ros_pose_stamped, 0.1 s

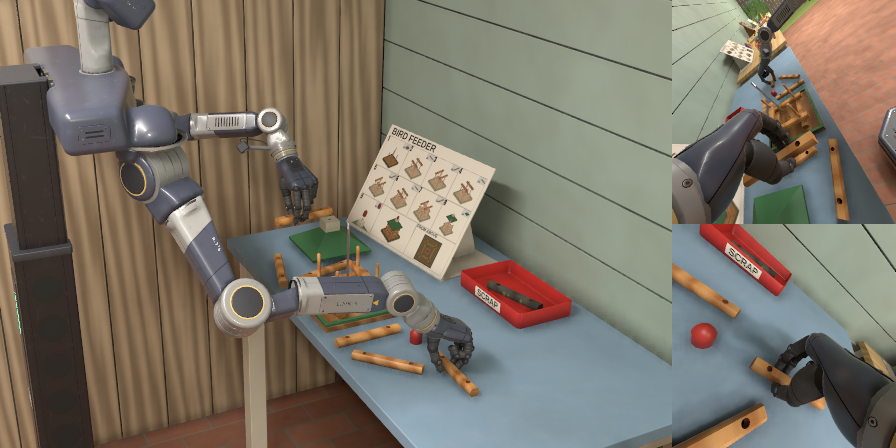R 613 -412 18, 10 0 -100, 100 -1 10, 20, tips 15 27 125, 24 62 126, 6 62 126, -10 40 66, -22 39 59. L 487 117 156, 1 -10 -100, -16 98 -10, 17, tips 16 -29 124, 24 -61 125, 7 -61 126, -10 -43 56, -22 -42 51. Base. Camera -253 -1771 1021, 38 84 -40, 91 -41 1
right_pose: {position: {x: 0.6125, y: -0.4123, z: 0.0176}, orientation: {x: 0.708, y: 0.704, z: 0.035, w: 0.034}}
right_gripper: {position: 0.0198}
right_thumb: {thumb_x: 0.0154, thumb_y: 0.0272, thumb_z: 0.1251}
right_index: {index_x: 0.0240, index_y: 0.0616, index_z: 0.1257}
right_middle: {middle_x: 0.0062, middle_y: 0.0622, middle_z: 0.1258}
right_ring: {ring_x: -0.0099, ring_y: 0.0401, ring_z: 0.0659}
right_little: {little_x: -0.0216, little_y: 0.0391, little_z: 0.0592}
left_pose: {position: {x: 0.4873, y: 0.1169, z: 0.1559}, orientation: {x: -0.083, y: 0.995, z: -0.049, w: 0.001}}
left_gripper: {position: 0.0167}
left_thumb: {thumb_x: 0.0157, thumb_y: -0.0290, thumb_z: 0.1239}
left_index: {index_x: 0.0240, index_y: -0.0607, index_z: 0.1254}
left_middle: {middle_x: 0.0066, middle_y: -0.0606, middle_z: 0.1258}
left_ring: {ring_x: -0.0098, ring_y: -0.0427, ring_z: 0.0561}
left_little: {little_x: -0.0218, little_y: -0.0419, little_z: 0.0508}
base: {forward: 0.0000, left: 0.0000, turn_left: 0.000}

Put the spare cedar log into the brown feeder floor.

right_pose: {position: {x: 0.6123, y: -0.4123, z: 0.0154}, orientation: {x: 0.708, y: 0.704, z: 0.035, w: 0.035}}
right_gripper: {position: 0.0027}
right_thumb: {thumb_x: 0.0169, thumb_y: 0.0470, thumb_z: 0.1196}
right_index: {index_x: 0.0226, index_y: 0.0547, index_z: 0.1233}
right_middle: {middle_x: 0.0062, middle_y: 0.0534, middle_z: 0.1220}
right_ring: {ring_x: -0.0099, ring_y: 0.0401, ring_z: 0.0634}
right_little: {little_x: -0.0206, little_y: 0.0391, little_z: 0.0571}
left_pose: {position: {x: 0.4876, y: 0.1165, z: 0.1560}, orientation: {x: -0.083, y: 0.995, z: -0.049, w: 0.001}}
left_gripper: {position: 0.0020}
left_thumb: {thumb_x: 0.0180, thumb_y: -0.0501, thumb_z: 0.1168}
left_index: {index_x: 0.0223, index_y: -0.0509, index_z: 0.1222}
left_middle: {middle_x: 0.0058, middle_y: -0.0507, middle_z: 0.1217}
left_ring: {ring_x: -0.0099, ring_y: -0.0429, ring_z: 0.0561}
left_little: {little_x: -0.0211, little_y: -0.0411, little_z: 0.0514}
base: {forward: -0.0001, left: 0.0000, turn_left: 0.000}
